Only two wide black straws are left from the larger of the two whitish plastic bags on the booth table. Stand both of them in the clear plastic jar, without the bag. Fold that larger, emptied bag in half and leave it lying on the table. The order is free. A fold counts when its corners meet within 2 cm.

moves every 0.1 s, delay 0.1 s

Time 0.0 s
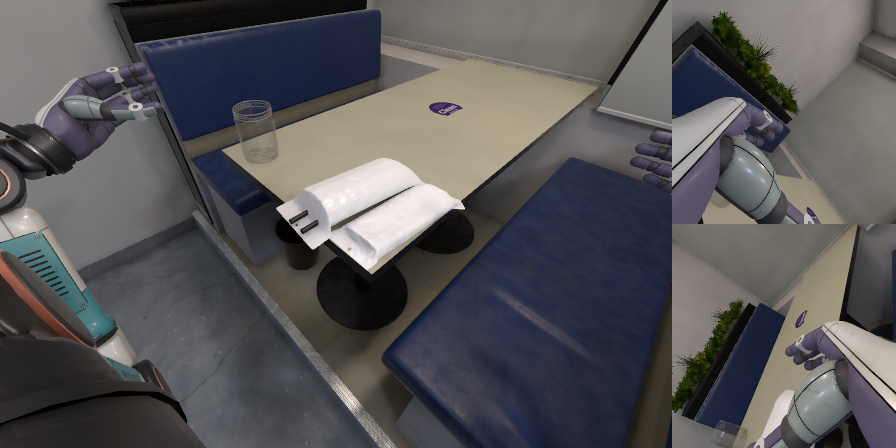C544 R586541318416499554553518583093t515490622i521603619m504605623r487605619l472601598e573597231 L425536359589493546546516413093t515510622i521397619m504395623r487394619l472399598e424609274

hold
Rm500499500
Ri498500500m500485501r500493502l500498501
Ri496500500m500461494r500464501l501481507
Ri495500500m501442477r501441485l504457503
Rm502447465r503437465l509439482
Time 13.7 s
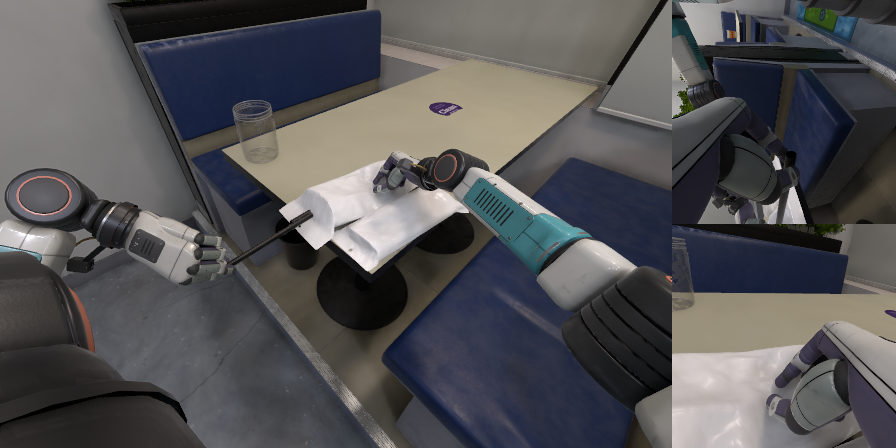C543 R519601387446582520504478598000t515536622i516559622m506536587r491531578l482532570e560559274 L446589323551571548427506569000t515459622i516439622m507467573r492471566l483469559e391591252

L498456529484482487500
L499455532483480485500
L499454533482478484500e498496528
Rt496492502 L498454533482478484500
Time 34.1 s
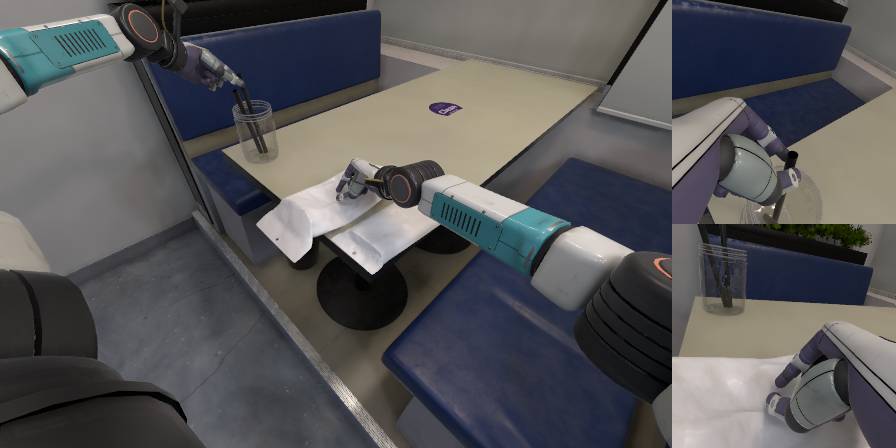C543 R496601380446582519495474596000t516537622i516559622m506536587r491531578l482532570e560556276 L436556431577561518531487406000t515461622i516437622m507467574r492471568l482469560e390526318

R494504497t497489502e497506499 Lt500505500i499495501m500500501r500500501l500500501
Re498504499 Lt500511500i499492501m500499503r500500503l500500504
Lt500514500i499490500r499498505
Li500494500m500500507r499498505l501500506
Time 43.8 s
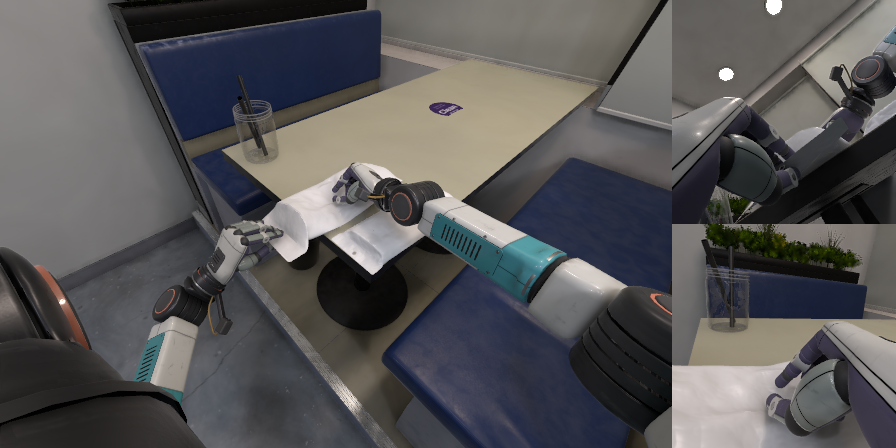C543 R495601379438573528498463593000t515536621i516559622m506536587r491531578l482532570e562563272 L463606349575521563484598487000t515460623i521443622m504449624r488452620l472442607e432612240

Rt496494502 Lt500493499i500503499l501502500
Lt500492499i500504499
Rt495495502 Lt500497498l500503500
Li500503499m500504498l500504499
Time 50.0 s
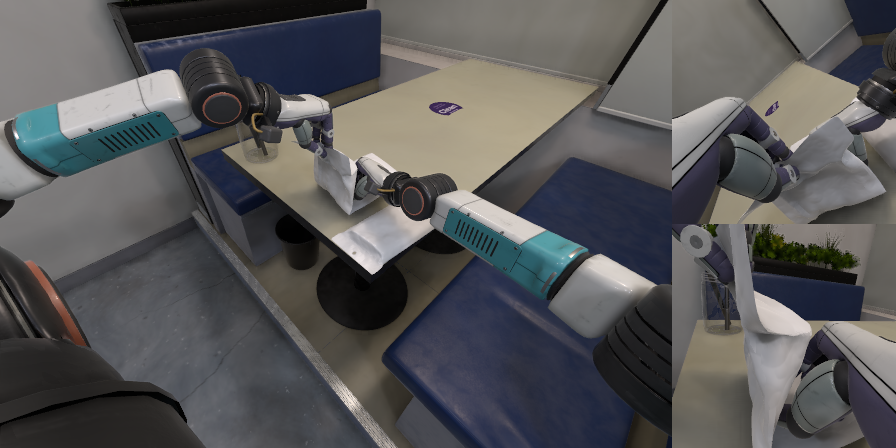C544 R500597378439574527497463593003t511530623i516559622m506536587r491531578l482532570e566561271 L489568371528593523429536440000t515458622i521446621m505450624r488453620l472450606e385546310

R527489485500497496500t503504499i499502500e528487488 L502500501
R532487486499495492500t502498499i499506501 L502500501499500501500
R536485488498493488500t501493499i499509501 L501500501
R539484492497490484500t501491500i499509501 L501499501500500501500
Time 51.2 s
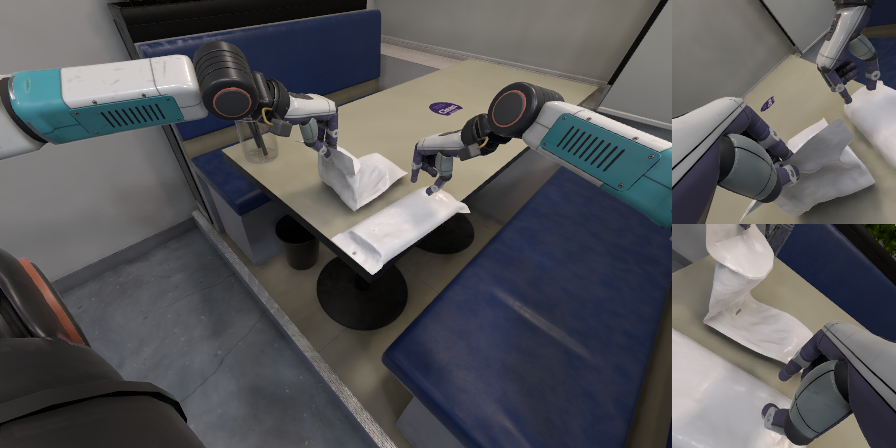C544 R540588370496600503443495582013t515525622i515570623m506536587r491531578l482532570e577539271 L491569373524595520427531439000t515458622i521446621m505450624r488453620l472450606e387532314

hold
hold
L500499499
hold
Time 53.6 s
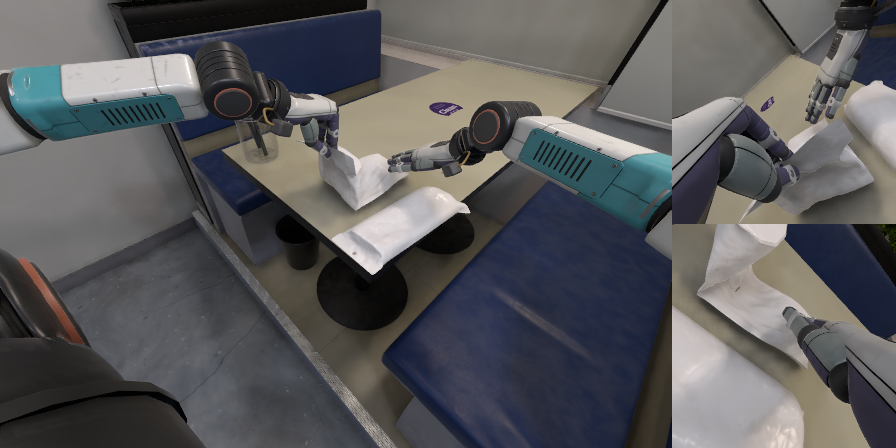C544 R541597375508599510446496584026t556604575i527640593m504650597r482642593l460621581e573540273 L491569373524595520427531439000t515458622i521446621m505450624r488453620l472450606e387532314

R500519506504502496500
R499516502
R500514500
R499513501r499500500
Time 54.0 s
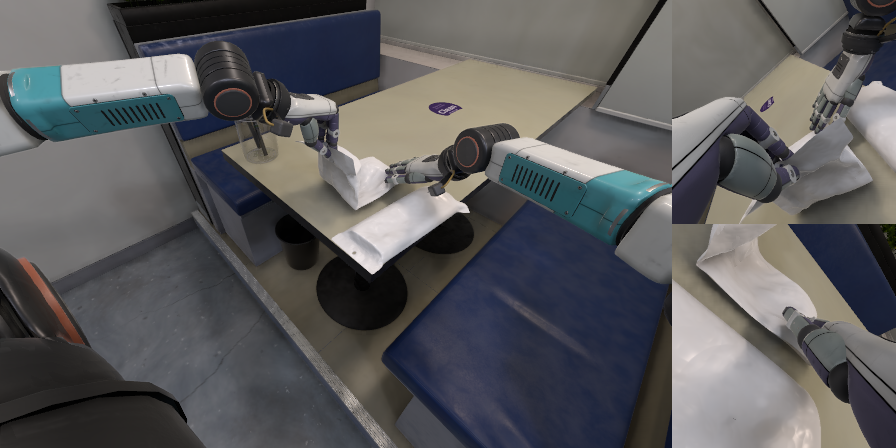C543 R541604377512598514447495584026t556604575i526640592m504650597r483641593l460621581e571543274 L491569373524595520427531439000t515458622i521446621m505450624r488453620l472450606e387532315

R500511500e496511500
R500508500e497511499
R500506499r500500499e498507500
R500504500r500501499
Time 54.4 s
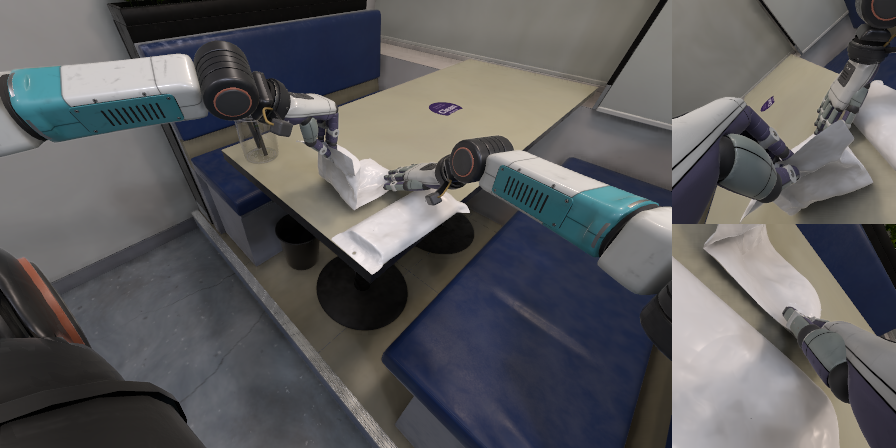C544 R541608377511598514447494584027t556604575i526640592m504650597r482642593l460621581e570548274 L491569373524595520428531439000t515458622i521446621m505450624r488453620l472450606e386532314

R500502499r501500500
Ri501500500
Rr500499501
Ri501500499
Ri500499499
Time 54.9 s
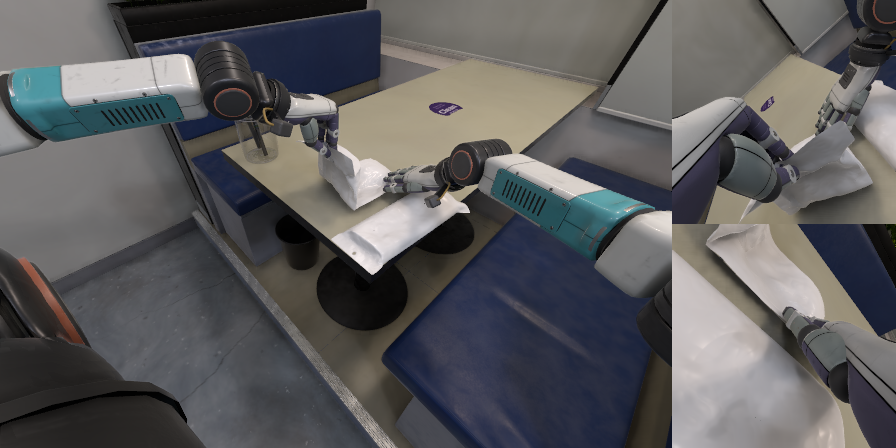C544 R541609377511598514447494584027t556604575i527641592m504650597r483641593l460621581e569549273 L491569373524595520427531439000t515458622i521446621m505450624r488453620l472450606e387532314

hold
Ri500499500
R500499499i500499502
Ri500500501
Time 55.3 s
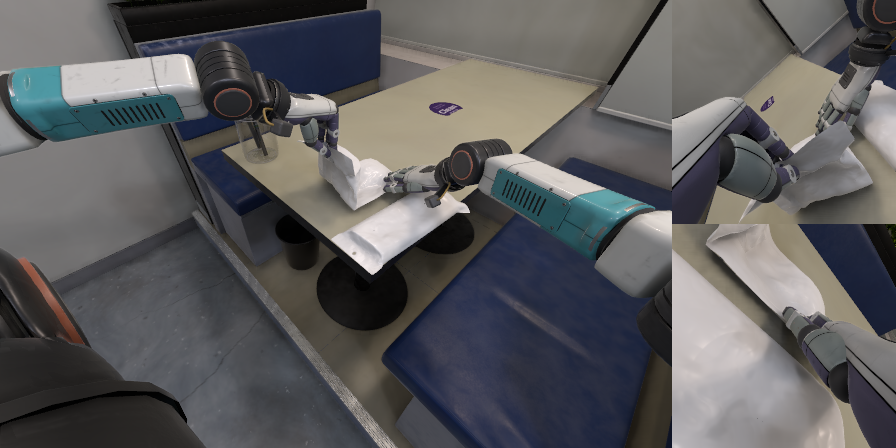C544 R541609377511598514447495584026t556604575i527640591m504650597r482641593l460621581e569549273 L491569373524595520427531439000t515458622i521446621m505450624r488453620l472450606e387532314

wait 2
R500501500
R500502500
R500503499
R500503499
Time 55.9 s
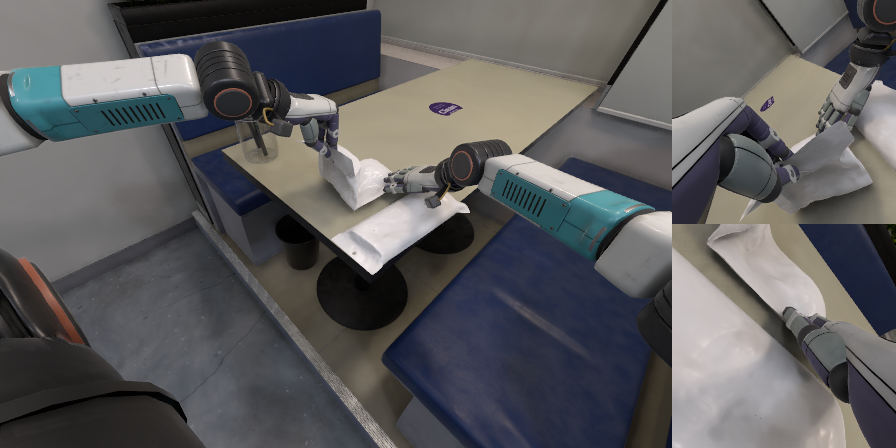C544 R541610377511598514447495584026t556604575i527640592m504650597r482641593l460621581e569549273 L491569373524595520427531439000t515458622i521446621m505450624r488453620l472450606e387532314

hold
Le500505499
Ri500500501 Le501509500
Le501513500
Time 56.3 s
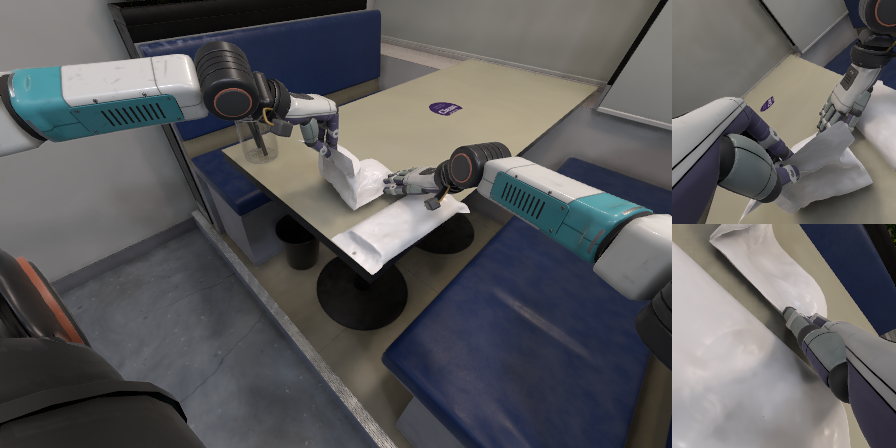C544 R541611377511598514447494584027t556604575i527640591m504650596r482641593l460621581e569550273 L491569373524595520427531439000t515458622i521446621m505450624r488453620l472450606e387533314

Le501520499
Ri499499501m501499501 L501499501499500500500e505521502
R499499499 L504497504498500501500e510514508
L508497509498500503500e515513513
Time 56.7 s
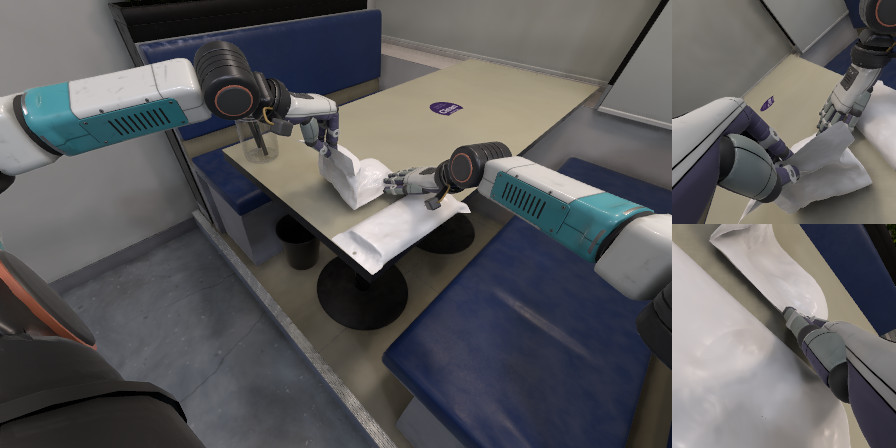C544 R541610377511598514447494584027t556604575i527640592m504650597r482641593l460621581e570549273 L491569373524595520427531438000t515458622i521446621m505450624r488453620l472450606e388540315

L513495514497500504500e527528519
L517495517495500505500e538536524
L521497520494500506500
Ri501500500 L523499523494500508500
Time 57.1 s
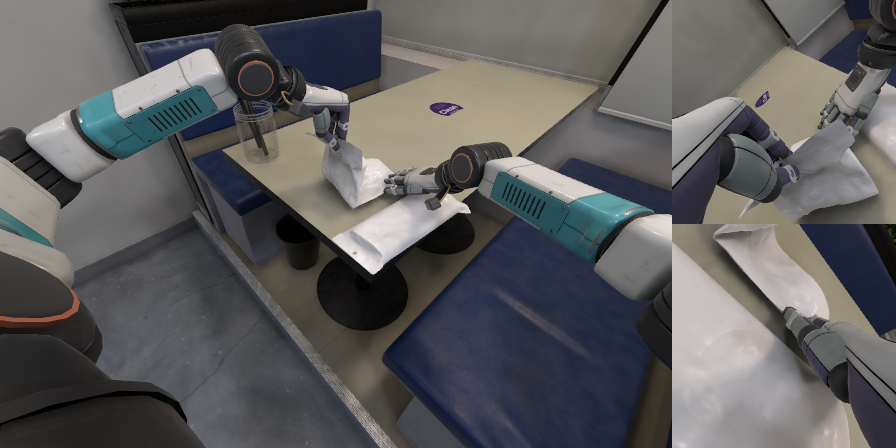C544 R542611377511598514447494585026t556604575i526640592m504650597r482641593l460621581e570549273 L496568379518597514426523437000t515458622i521446621m505450624r488453620l472450606e399552322

L523501524494500508500e552515525
R500500500 L523505524494500508500e551510522
L522510524494500508500
L521512524494500508500
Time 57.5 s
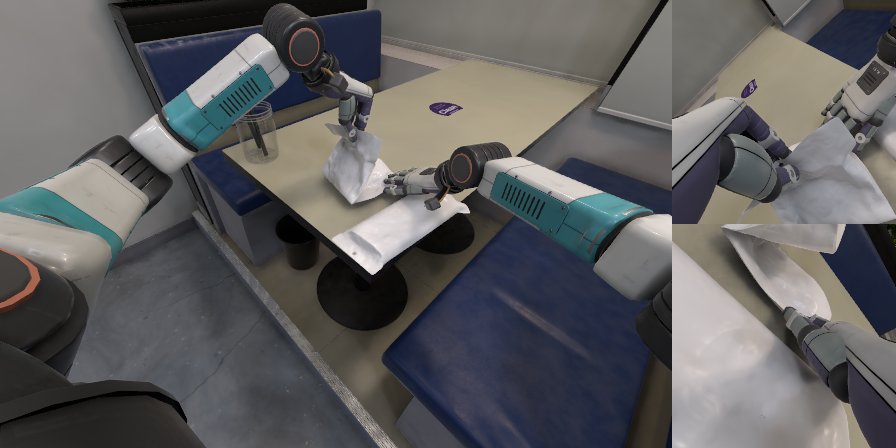C544 R541611377511598514447494585027t556604575i527640592m505650596r482641593l460621581e570549273 L507570390504600503424505436000t515458622i521446621m505450624r488453620l472450606e426559335

Ri499500501 L520515522494500508500
Rm500499501 L519519521494500508500
L518521519494500508500
L515522516494499508500
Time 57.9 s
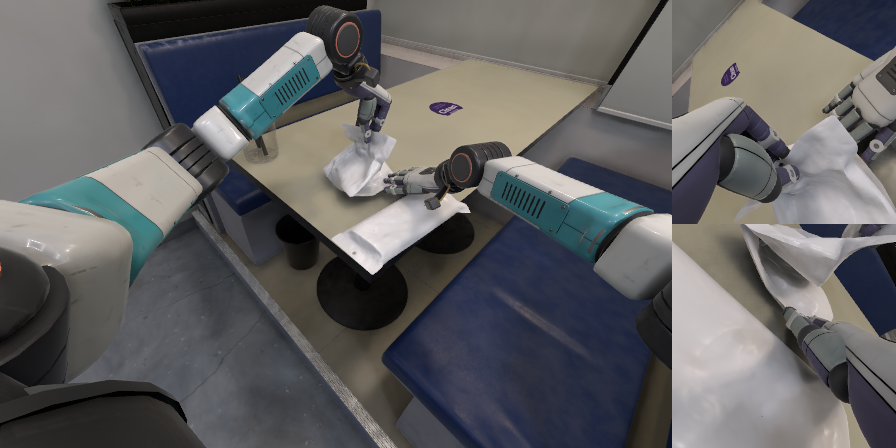C544 R541610377511598514447494584027t556604575i527641592m504650597r482641593l460621581e569549273 L515577399492599493424489436000t515458622i521446621m505450624r488453620l472450606e445556339

Ri500500499 L513523513495499507500
L512523511495500506500
L510523508495500506500
L507521506496500506500
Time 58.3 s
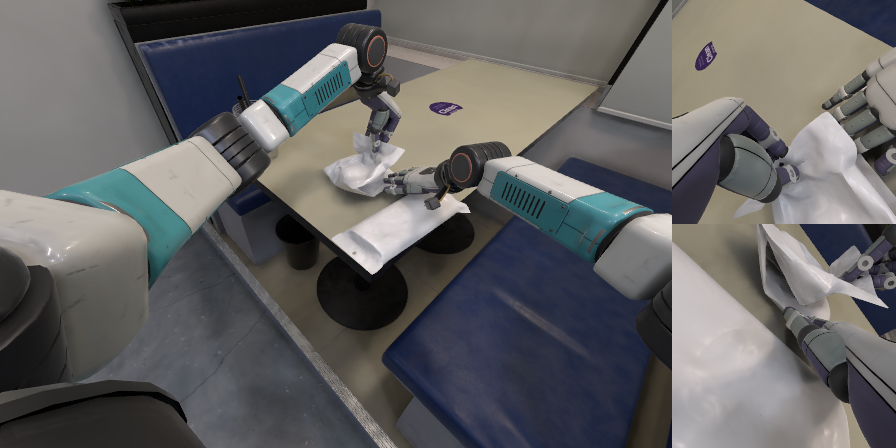C544 R541610377511598514447494584027t556604575i527641591m504650597r482641593l460621581e569549273 L520586404482597484426477437000t515458622i521446621m505450624r488453620l472450606e456554340

L505519505497500505500
L504517504498500503500
R500500500 L504516504499500502500
Ri500499500 L502513503499500502500
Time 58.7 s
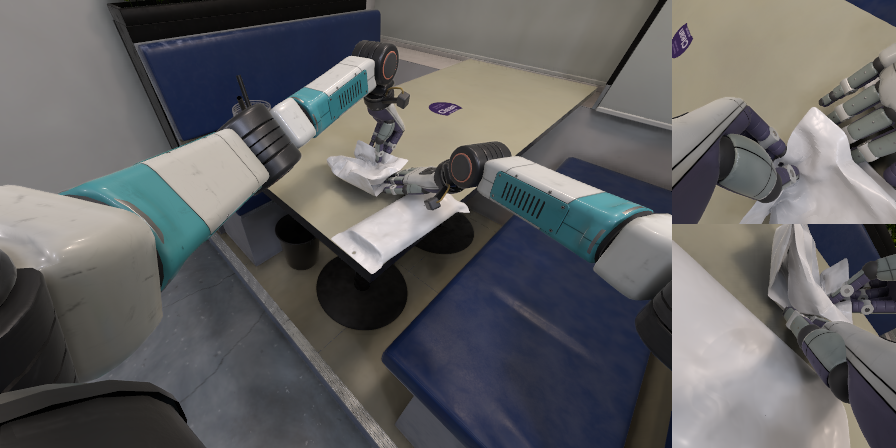C543 R541610377511598514447494584027t556604575i527641591m505650597r482641593l460621581e569549273 L523594406475595479428468439000t515458622i521446621m505450624r488453620l472450606e466551340

L500510502
R499500500i500497502 L500509501
Ri500499502 L500508500
Ri500499502 L500506500
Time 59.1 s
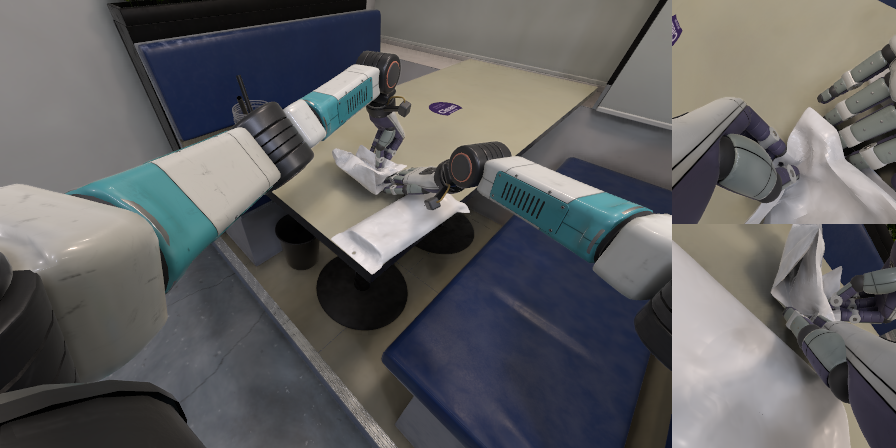C543 R541611377511598514447494584026t556604575i527640591m505650597r482641593l460621581e569549273 L524599407473594478428465439000t515458622i521446621m505450624r488453620l472450606e470551339

L501503500
R501500500m500500501
hold
hold
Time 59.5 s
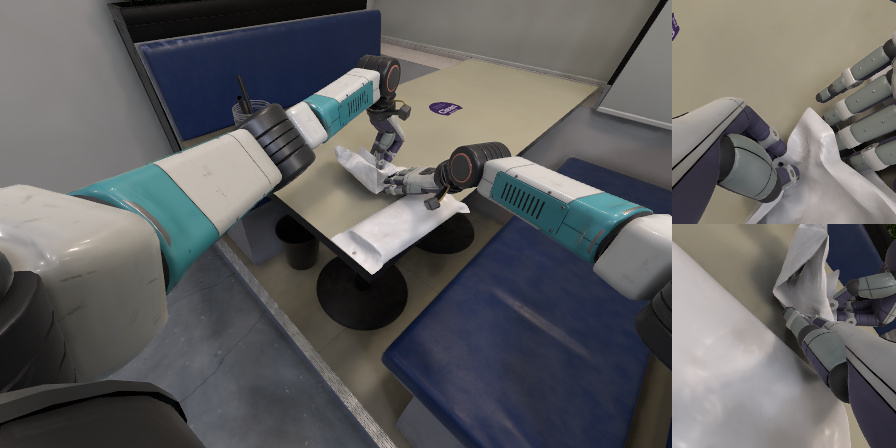C544 R541610377511598514447494584026t556604575i527640592m504650597r482641593l460621581e569549273 L524600407473594478428465439000t515458622i521446621m505450624r488453620l472450606e471551339

R501498497
R504496493m500501499
R509492487
R512488480501500501500
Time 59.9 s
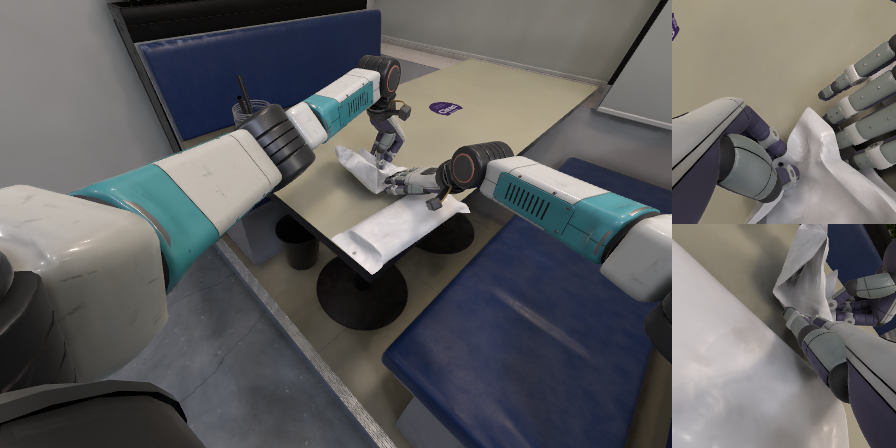C544 R542610375512598514447495585026t556604575i527640592m504650597r482641593l460621581e572549272 L524600407473594478428466439000t515458622i521446621m505450624r488453620l472450606e471551339

R514484473502499504500
R512481468502497506500i500501500 L500500499
R503477467504496509500
R492475469506495511500e531499469
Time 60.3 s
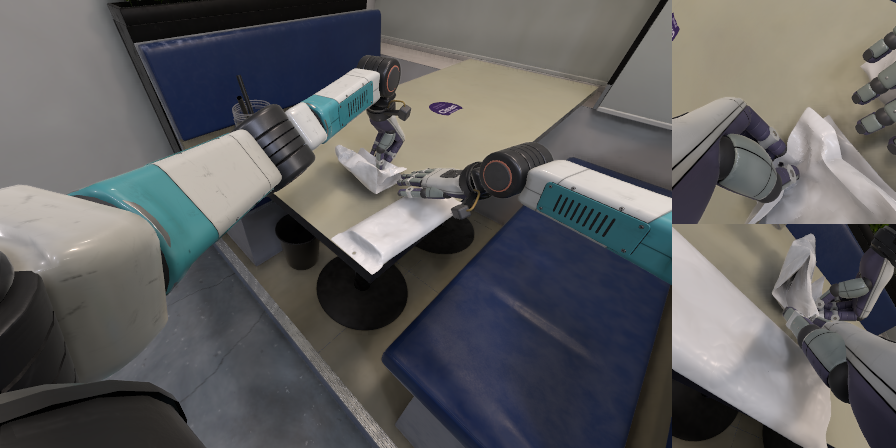C544 R547604364507598517446490583027t556604575i527640593m504651596r482641593l460621581e587547262 L524601407473594478428466439000t515458622i521446621m505450624r488453620l472450606e470551339

R483475473507494513500e523502474
R476477478507494514500i500501499e515507480
R467483489506495513500e503510493
R459489501505496510500
